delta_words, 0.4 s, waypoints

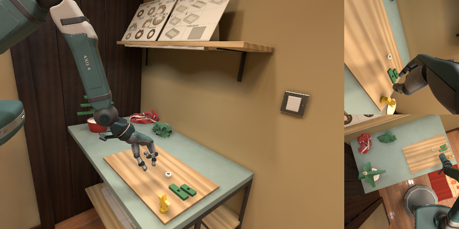R -54 390 597, 37 86 -35, 69 0 73, 13, tips 15 27 124, 15 67 125, 6 43 74. Base. Camera 520, 2 30 95, 100 -8 0

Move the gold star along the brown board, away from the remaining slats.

R right 57 down 38 near 82 tipnear 5 cw 4 tipright 5 open 1t500500500i500500500m500500500 B500500500
